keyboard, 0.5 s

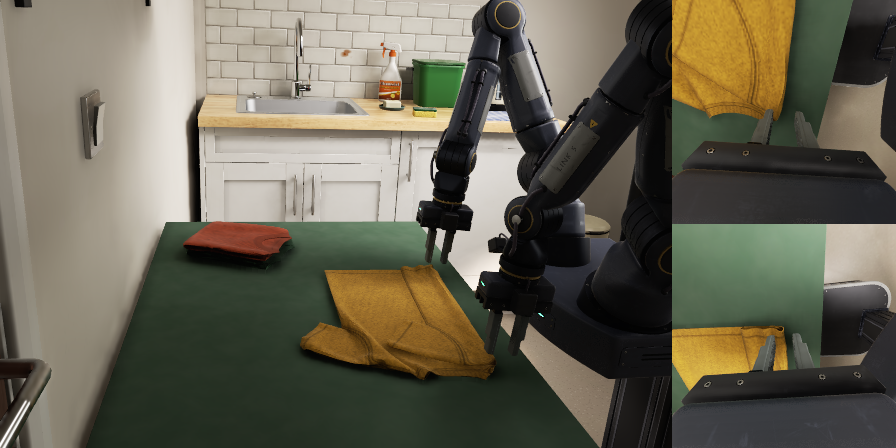R 245 509 1312, -9 100 -1, 99 9 12, 25. L 294 509 922, -9 100 -2, 99 10 13, 31. Base. Camera 551, 1 32 95, 100 -4 0

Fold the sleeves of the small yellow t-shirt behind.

R> a7 r49 s1 l3 z10 L> a7 r49 i1 l3 z4
